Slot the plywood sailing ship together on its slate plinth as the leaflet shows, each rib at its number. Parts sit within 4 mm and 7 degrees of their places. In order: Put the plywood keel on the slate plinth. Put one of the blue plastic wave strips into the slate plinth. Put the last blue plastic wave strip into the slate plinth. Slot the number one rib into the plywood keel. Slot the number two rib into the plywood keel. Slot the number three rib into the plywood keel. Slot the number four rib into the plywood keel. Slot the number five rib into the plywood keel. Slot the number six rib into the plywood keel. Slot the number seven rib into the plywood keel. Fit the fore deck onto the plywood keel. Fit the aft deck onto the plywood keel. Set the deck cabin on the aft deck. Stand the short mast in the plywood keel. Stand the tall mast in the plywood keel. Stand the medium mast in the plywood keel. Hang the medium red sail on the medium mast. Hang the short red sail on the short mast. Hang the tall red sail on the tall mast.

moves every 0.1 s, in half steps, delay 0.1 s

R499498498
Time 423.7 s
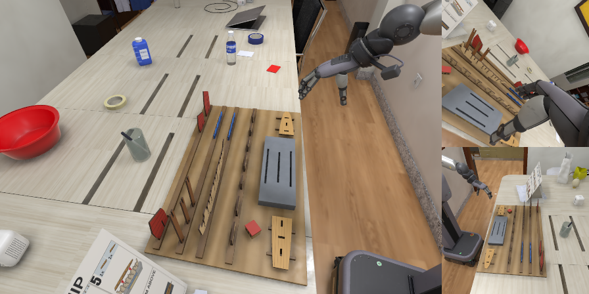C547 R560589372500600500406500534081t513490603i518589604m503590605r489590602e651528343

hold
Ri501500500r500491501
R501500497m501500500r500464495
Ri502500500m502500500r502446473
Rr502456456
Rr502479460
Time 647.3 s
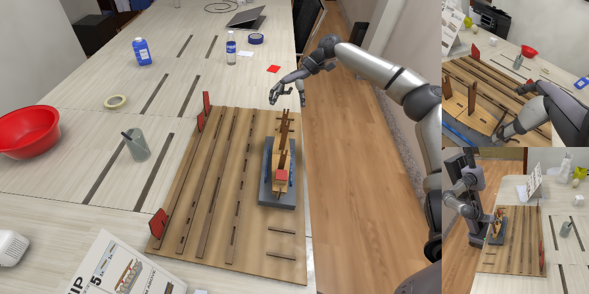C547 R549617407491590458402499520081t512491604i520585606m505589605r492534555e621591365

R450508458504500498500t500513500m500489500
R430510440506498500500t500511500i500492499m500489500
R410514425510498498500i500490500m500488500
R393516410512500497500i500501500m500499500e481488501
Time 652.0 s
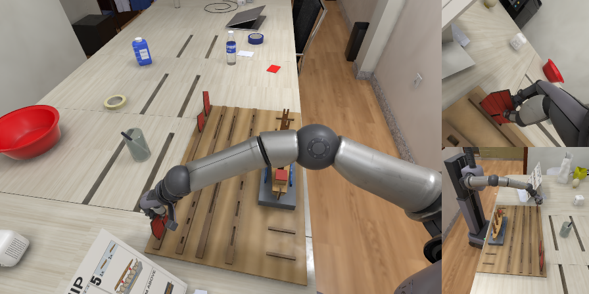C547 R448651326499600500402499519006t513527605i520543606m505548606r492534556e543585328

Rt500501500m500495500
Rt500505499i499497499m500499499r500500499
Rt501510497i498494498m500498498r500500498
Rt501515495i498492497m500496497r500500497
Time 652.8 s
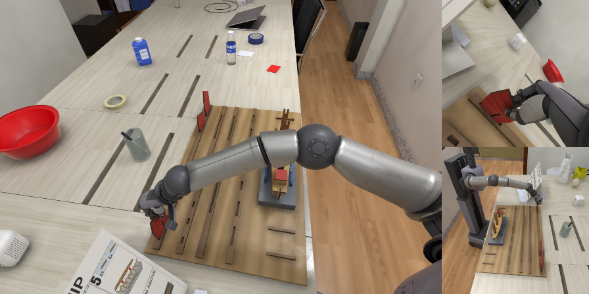C547 R448651326499600500402499519000t513530605i520543606m505543604r492534553e543585328

R501422497r500500498
R501402497
R501388497r500500498
R501388497
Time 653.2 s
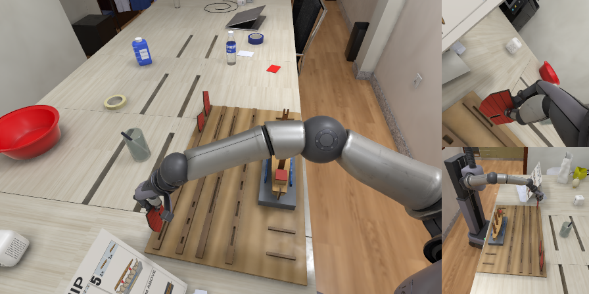C547 R448638326499600500402499519000t512530605i519543606m505544605r492534550e545580328

R501402497
R501428497r500501498
hold
hold
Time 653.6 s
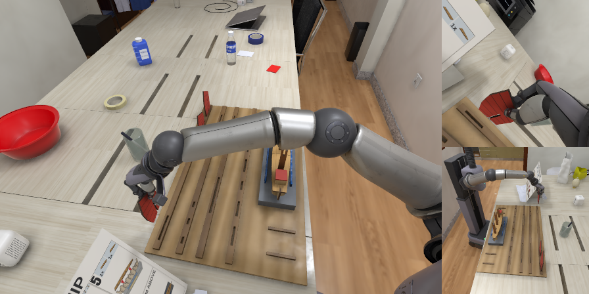C547 R448624326499600500402499519000t512530605i519543606m505544605r492535548e546575326

hold
Rr500501499
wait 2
B500496501
B501489503
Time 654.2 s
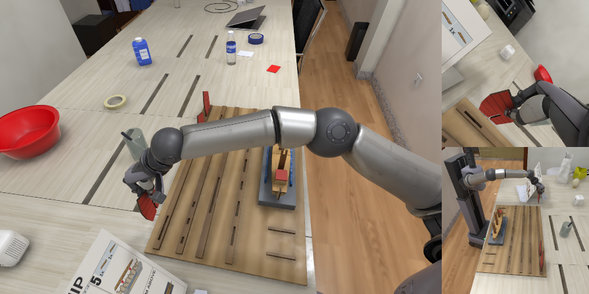C547 R448622326499600500402499519000t512530605i519543606m505544605r492536547e546574326

B502481505
B503474507
R503498503 B503467509
B504461510
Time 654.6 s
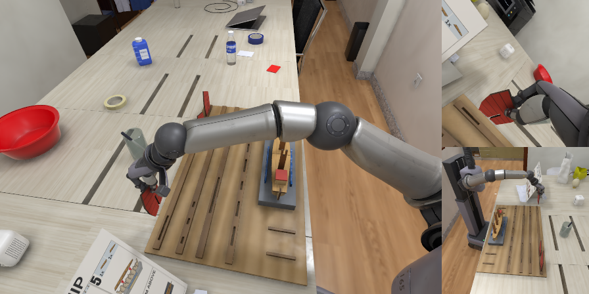C547 R450622330499600500401499517000t512530605i519543606m505544605r492536547e548574332

B504455512
B505449514
B506444515
B507439516
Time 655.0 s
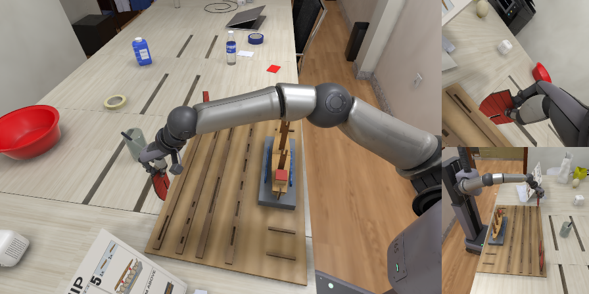C547 R454622343499600500401499514000t512530605i519543606m505544605r492536547e552574349

Rt502515495i498490496m500496498 B507436517
B507434518
B507432518
B507430518
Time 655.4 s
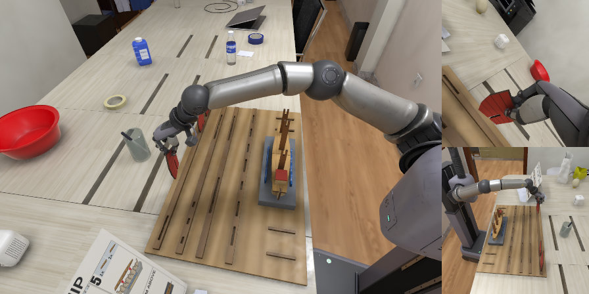C547 R459622362499600500400499508000t512530605i519542606m505544605r492536547e556574372

B507430519
B508430519
B508431518
B507434518
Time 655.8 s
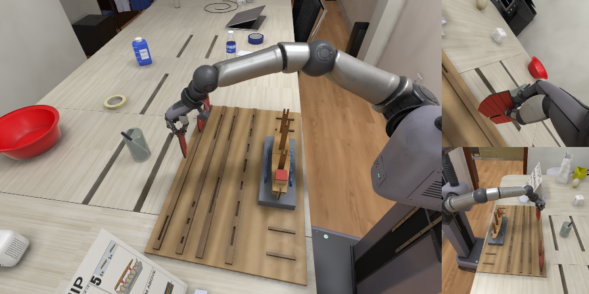C547 R463622383499600500400499503000t512530605i520542606m505544605r492536547e560574399

B506437517
B506441516
B506445515
B505450513
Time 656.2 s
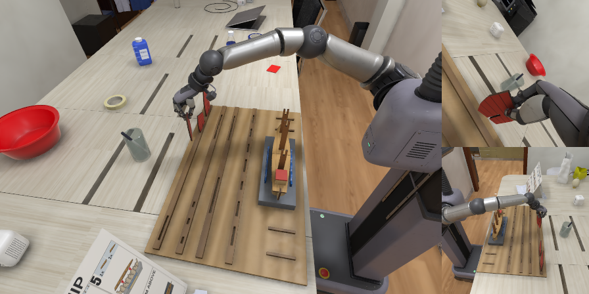C547 R466622403499600500400499497000t512530605i520542606m505544605r492536547e561574423

B505455512
B504462510
B503468508
Rt504515495 B502475507
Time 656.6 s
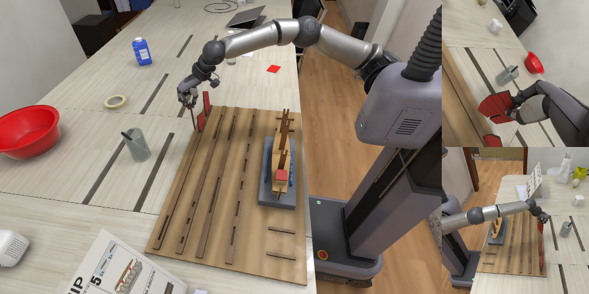C547 R467622417499600500400499494000t512530605i520542606m505544605r492536547e562574441

B502483505
B501491503
hold
hold
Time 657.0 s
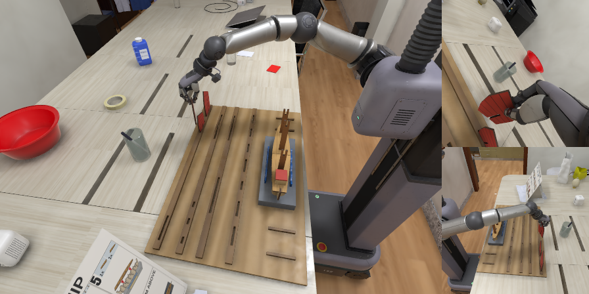C547 R467622422499600500400499492000t512530605i520542606m505544605r492536547e562574448

hold
hold
R518492497
R537484491500502500500
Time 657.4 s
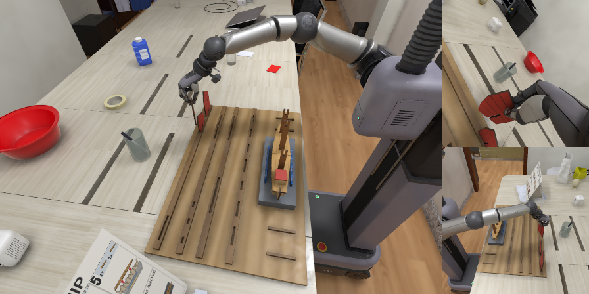C547 R467622422499600500400499492000t512530605i520542606m505544605r492536547e562574448

R567472483500506500500
R591464479500510500500
R613456475500514500500
R629452472500518500500e593394509
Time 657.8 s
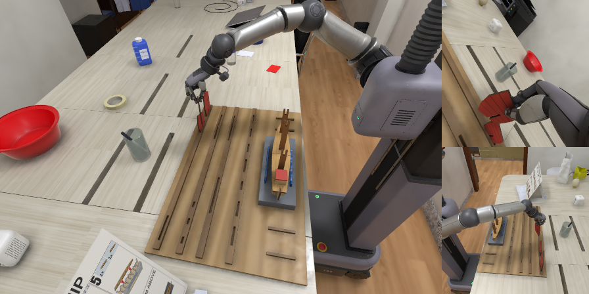C547 R475619420499600500400499495000t512530605i520542606m505544605r492536547e568564451

R641450469500520500500e602398501
R647450469500522500500e610406493
R647448469500522500500e614416487
R649450468500522500500e615426485
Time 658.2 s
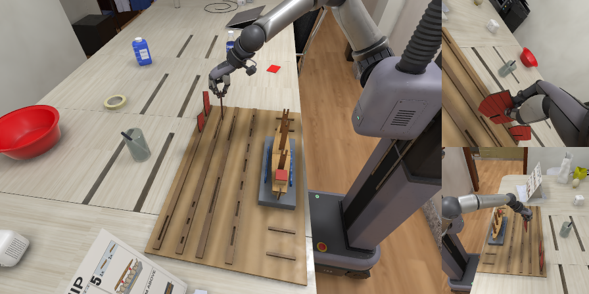C547 R497611415498600500400498505000t512530605i520542606m505544605r492536547e584547452

R649452468501522497500e608446500
R649456468501522497500e591468527
R645458468501522497500e571488546
R637462471500520500500e553500554
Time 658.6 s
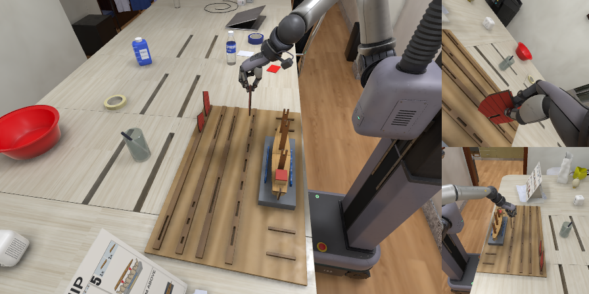C547 R521603410498600500402498518000t512530605i520542606m505544605r492536547e602537452

R621470473500516500500e535508553
R601478477500512500500e518512544
R573488483502508499500e505512533
R549496488e497510523
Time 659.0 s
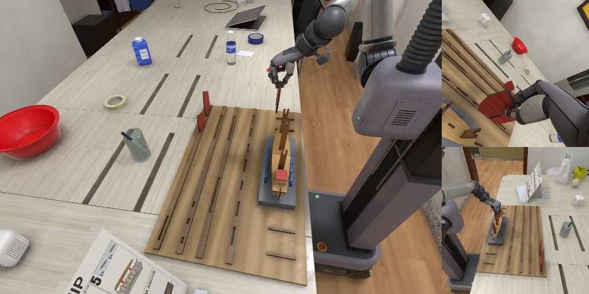C547 R542598406497600500404498527000t512530605i520542606m505544605r492536547e609537460

Rm500496499
hold
hold
R501500497
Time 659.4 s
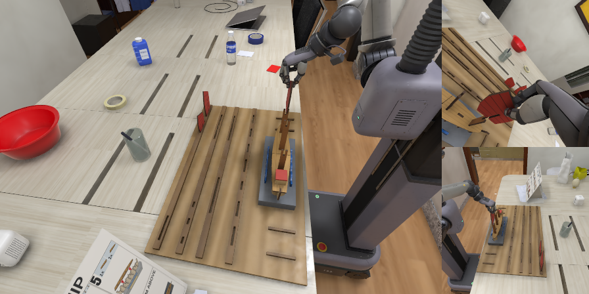C547 R548598405498600500404498529000t513531605i520542606m505545606r492536547e609538463

hold
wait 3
R498500496
hold
hold
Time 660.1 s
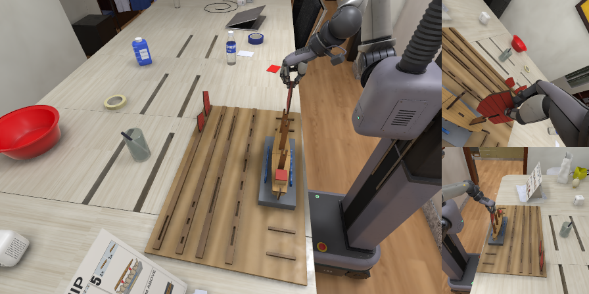C547 R548598405498600500404498529000t513531605i520542606m505545606r492536547e609538463

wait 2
R500500500503502501500
R500500500506504504500e495498493
R502502499509506505500
R502504499e485504500
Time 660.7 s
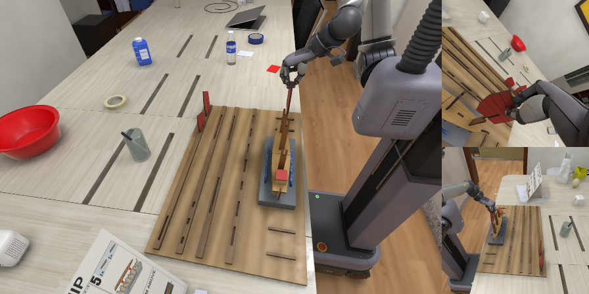C547 R548598405497600502405497530000t513531605i520542606m505545606r492536547e608538462

R501506497e483508505
R500510500e482510510
R500512500e485506506
R499514498e487506505
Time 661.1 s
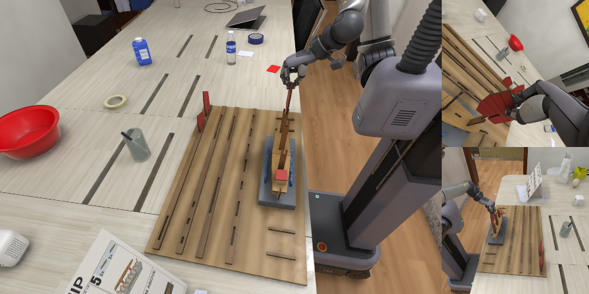C547 R548599405496600504405495531000t513531605i520542606m505545606r492536547e606539462

R501514497m499495497e489506505
R501514497e488506503
R499514498e489506505
R499514498e486506504
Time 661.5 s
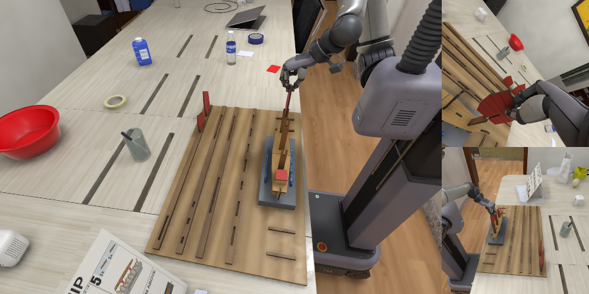C547 R548602405496600504405495532000t512531605i520542606m505544605r492536547e604540463

R499514498e486506504
R499516498e486506504
R502516499e488506503
R502514499e488506503
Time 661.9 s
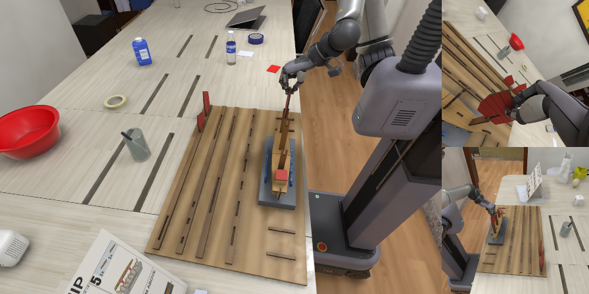C547 R548604405496600504405495532000t512531605i520542606m505544605r492536547e602541463

R501512497e489506505
R499508498e493504503
hold
hold
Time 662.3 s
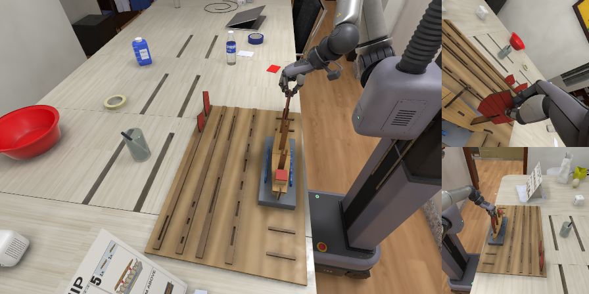C547 R548606405496600504405495532000t512531605i520542606m505544605r492536547e600542463

hold
hold
R502500499497496499500
R503500501496492500500
R503504501496492500500
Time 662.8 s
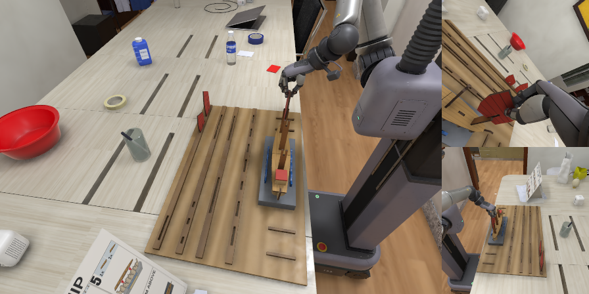C547 R548607405496600504405495531000t512531605i520542606m505544605r492536547e600542464

R503508501
R500512500
R499514498
R499514498m500496499
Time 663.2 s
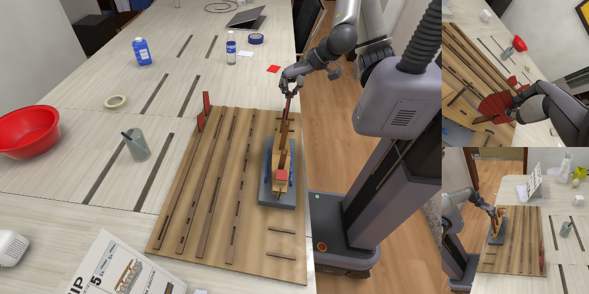C547 R548608406496600502404496528000t512531605i520542606m505544605r492536547e600543466

R499514498
R501514497
R501516497
R501516497
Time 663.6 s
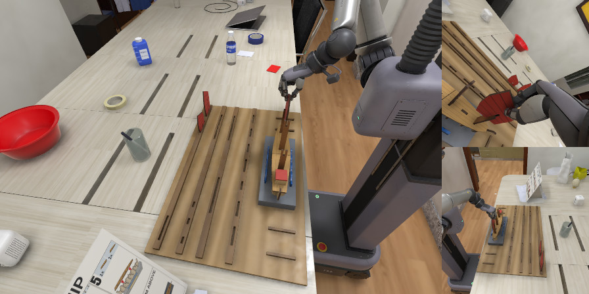C547 R548610406496600502404496528000t512531605i520542606m505545606r492536547e599543465

R499514498
R499514498
R499514498
hold
